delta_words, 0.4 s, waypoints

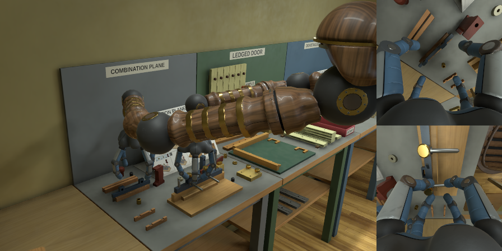R 32 618 1167, 0 100 0, -4 0 -100, 41, tips 0 -31 178, 30 0 179, 0 30 179, -32 1 179. L -202 613 1208, 0 100 0, 73 0 69, 129, tips 0 75 179, 74 0 179, 0 -74 179, -74 0 179. Base. Camera 728, 0 33 94, 100 -1 0

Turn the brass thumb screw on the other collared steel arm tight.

R up 1 away 6 tipaway 0 close 1t500501500i500500500m500500500r501499500 L right 0 open 1t500500500i500500500m500500500r500500500 B500500500
